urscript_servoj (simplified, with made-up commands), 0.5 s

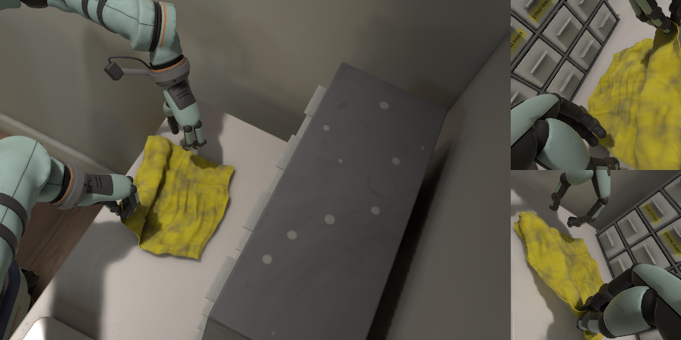R joints 116 30 -95 104 -153 81 -111, 534 83 57, 17 -4 -99, 92 36 14, 0, tips 14 34 105, 20 43 106, 6 39 106. L joints 57 58 -23 97 99 -87 19, 601 238 54, 0 0 -100, -73 68 0, 24, tips 13 -21 104, 18 -57 105, 3 -58 105. Torso joints 139. Camera 668 -277 874, 7 50 -86, 98 11 14
right: servoj([2.0332, 0.5155, -1.6583, 1.8067, -2.6771, 1.4060, -1.9431])
right: rq_move(255)
right: set_thumb([0.014, 0.034, 0.105])
right: set_index([0.020, 0.043, 0.106])
right: set_middle([0.006, 0.039, 0.106])
left: servoj([0.9902, 1.0193, -0.4028, 1.6914, 1.7337, -1.5145, 0.3252])
left: rq_move(180)
left: set_thumb([0.013, -0.021, 0.104])
left: set_index([0.018, -0.057, 0.105])
left: set_middle([0.003, -0.058, 0.105])
set_torso([0.139])

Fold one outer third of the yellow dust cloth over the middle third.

right: set_thumb([0.014, 0.054, 0.097])
right: set_index([0.016, 0.030, 0.100])
right: set_middle([0.004, 0.033, 0.102])
left: servoj([0.8740, 1.1292, -0.4021, 1.9621, 1.5930, -1.4806, 0.6861])
left: set_thumb([0.013, -0.020, 0.104])
left: set_middle([0.004, -0.058, 0.105])
